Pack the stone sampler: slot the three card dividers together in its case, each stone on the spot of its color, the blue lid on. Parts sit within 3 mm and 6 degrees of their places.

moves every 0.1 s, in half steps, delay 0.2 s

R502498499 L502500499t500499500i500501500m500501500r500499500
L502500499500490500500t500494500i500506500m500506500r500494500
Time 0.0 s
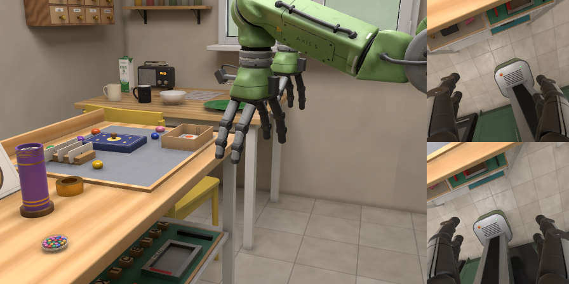C517 R541555524496600500565503576126t518426647i518574647m482574647r482426647e605519486 L513555438500600504567498574126t518574647i518426647m482426647r482574647e574511393

L502498499500474500500t500488500i500512500m500512500r500488500
R502500499 L502498499501458497500t500489500i500511500m500511500r500489500
L502498499501448497500t500491500i500511500m500511500r500489500
L502500499499440498500t500494500i500511500m500511500r500489500
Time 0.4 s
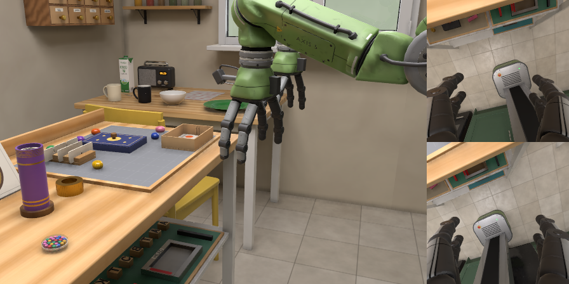C517 R541555524496600499565503576126t518426647i518574647m482574647r482426647e605519486 L513555438500600504553497585110t518563647i518437647m482437647r482563647e574511393

L502500499499436498500t500495500i500511500m500511500r500489500
L502498499501434497500t500495500i500511500m500511500r500489500
L502498499501432497500t500493500i500511500m500511500r500489500
L501500497499434498500t500492500i500511500m500511500r500489500
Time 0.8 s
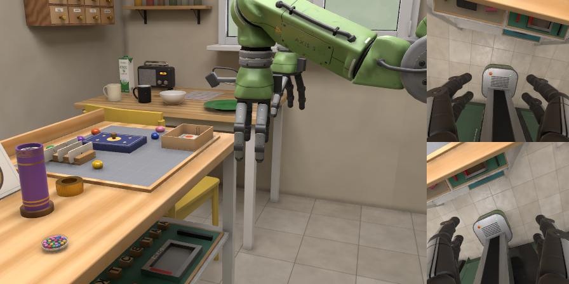C517 R541555524496600499565503576126t518426647i518574647m482574647r482426647e605519486 L513555438500600504508496600089t518555647i518450647m482450647r482550647e573514393

L502500499499438498500t500492500i500511500m500511500r500489500
L502500499501446497500t500491500i500512500m500512500r500488500
L502498499502456499500t500491500i500512500m500512500r500488500e500500500
L502500499500470500500t500492500i500512500m500512500r500488500
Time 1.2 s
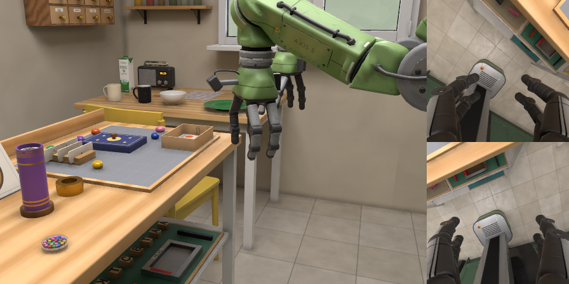C517 R541555524496600499565503576126t518426647i518574647m482574647r482426647e605519486 L513555438500600504462496592066t518545647i518463647m482463647r482537647e573517394

Lt500489500i500513500m500513500r500487500
Lt500488500i500513500m500513500r500487500
L502498499500500500500t500488500i500511500m500511500r500489500
Lt500487500i500506500m500506500r500494500
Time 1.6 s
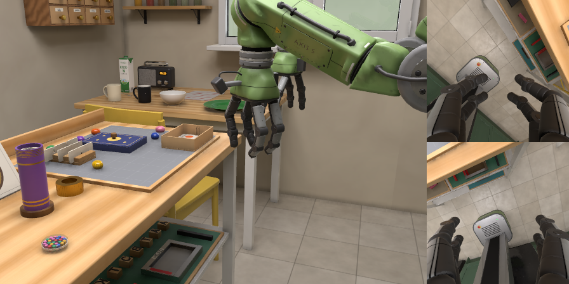C517 R541555524496600499565503576126t518426647i518574647m482574647r482426647e605519486 L513555438499600504450496587038t518532647i518478647m482478647r482522647e573516394

Lt500487499i500504499m500504499r500496499
Re498510501 Lt500495498i500509497m500509497r500491497
Re495518503 Lt500499500i500501500m500501500r500499500e500500500
Lt500499500i500502500m500502500r500498500
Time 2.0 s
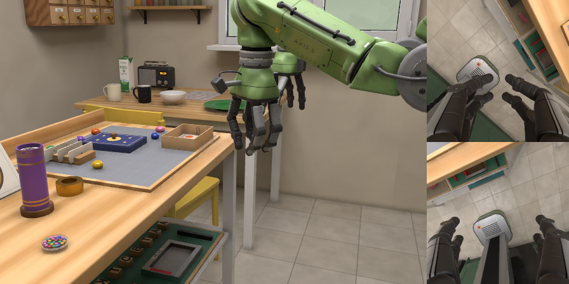C517 R541555524496600500565503576126t518426647i518574647m482574647r482426647e605520486 L513555438499600504450496586015t518517646i518487646m482487646r482513646e573517394

Lt500488496i500513494m500513494r500487494
Lt500498500i500498500m500498500r500502500
Lt500499500i500501500m500501500r500499500
Lt500503503i500491504m500493503r500507503
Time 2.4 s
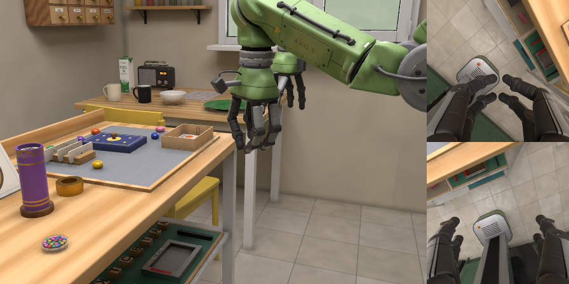C517 R541555524496600500565503576126t518426647i518574647m482574647r482426647e604521486 L513555438499600504450496587001t518511644i518494643m482493644r482507644e573516394

Lt500501501i500495502
B500500499
B502501494
B506502484
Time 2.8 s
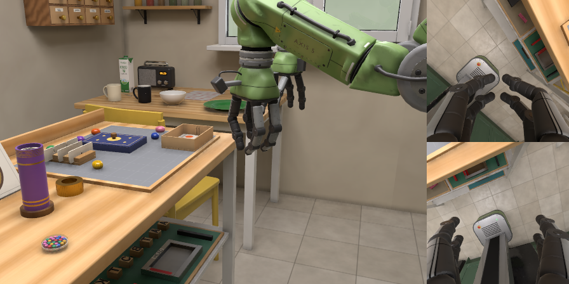C517 R541555524496600500565503576126t518426647i518574647m482574647r482426647e604521486 L513555438499600504450496587012t518514646i518487647m482487647r482513647e573516394

B510504473
B514505463
B518506454
B521507445
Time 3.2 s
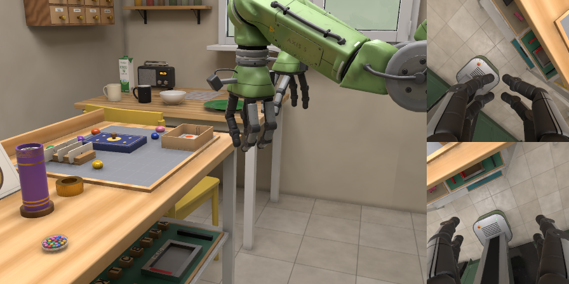C517 R545555529496600500570503571126t518426647i518574647m482574647r482426647e604521486 L510555445499600504457496590013t518514646i518486647m482486647r482514647e566516396

B524508437
B526509431
B527509427
B528509423
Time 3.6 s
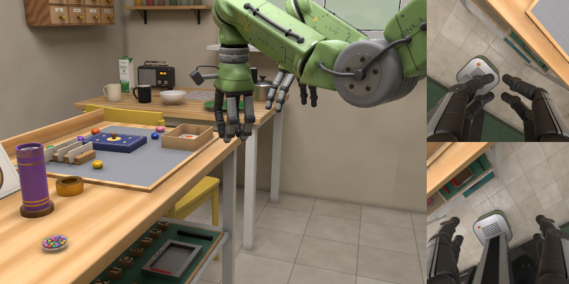C517 R552555539496600501582503557126t518426647i518574647m482574647r482426647e603521486 L503555464500600504474496596013t518514646i518486647m482486647r482514647e549516405

B530510421
B530510421
B530509422
B529509424
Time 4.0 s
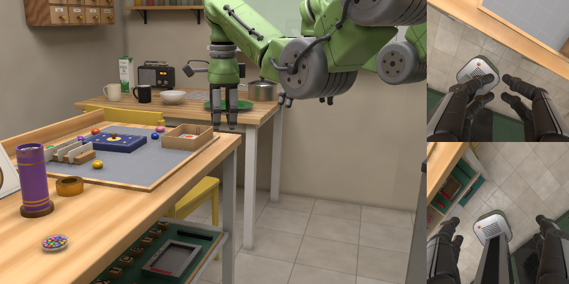C517 R566555550496600502593503536126t518426647i518574647m482574647r482426647e603521487 L499555488501600504497496600013t518514646i518486647m482486647r482514647e531516420

L502498499 B527509428
B524508434
B522507441
B519507449
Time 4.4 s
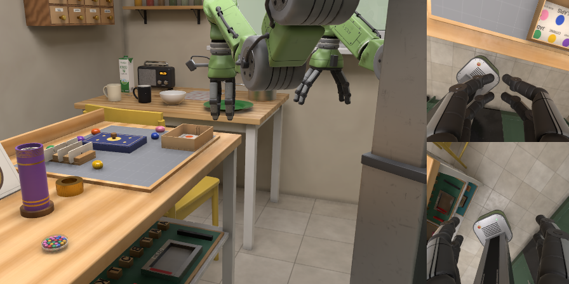C517 R580555557497600502599503515126t518426647i518574647m482574647r482426647e602521487 L501555512502600503519497598013t518514646i518486647m482486647r482514647e518516438

B516506457
B512505467
B508503477
B504502488
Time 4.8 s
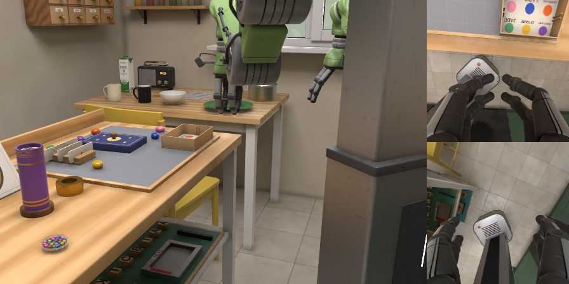C517 R589555560497600503600503501126t518426647i518574647m482574647r482426647e602521487 L505555525502600503532497595013t518514646i518486647m482486647r482514647e512516450

hold
hold
hold
hold
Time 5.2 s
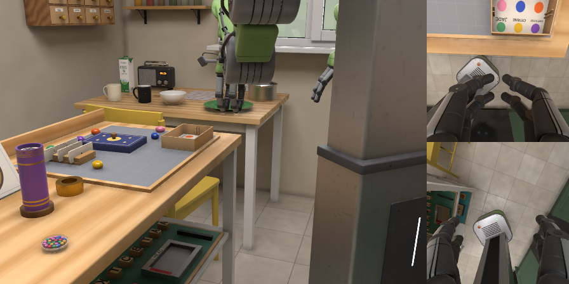C517 R591555560497600503600503499126t518426647i518574647m482574647r482426647e602521487 L506555527502600503534496594013t518514646i518486647m482486647r482514647e511516452

hold
hold
R499510498e500510500 L501510497e500510500
R501526497e500526500 L501526497e500526500
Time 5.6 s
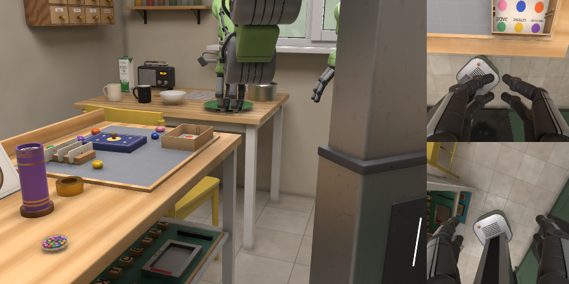C517 R591555560497600503600503499126t518426647i518574647m482574647r482426647e602521487 L506555527502600503534496594013t518514646i518486647m482486647r482514647e511516452

R501538497e500540500 L501538497e500540500
R501540497e500542500 L501540497e500542500
R501534497e500538500 L501534497e500538500
R501520497 L499522498
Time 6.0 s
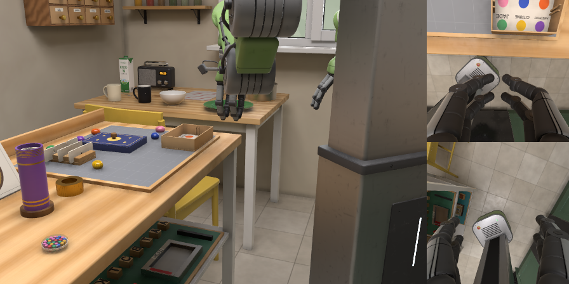C517 R591562560497600503600503499126t518426647i518574647m482574647r482426647e602526487 L506561527502600503534496594013t518514646i518486647m482486647r482514647e511521452

hold
hold
hold
hold
